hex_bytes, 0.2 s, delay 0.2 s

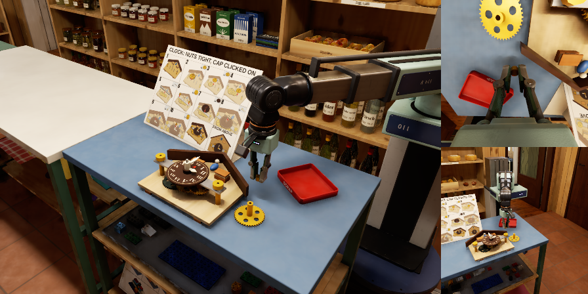R 102 545 742, 0 100 0, -84 0 54, 14. Base. Camera 621, 0 53 85, 100 0 0

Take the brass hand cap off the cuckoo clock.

801804881800800800FFD800800800
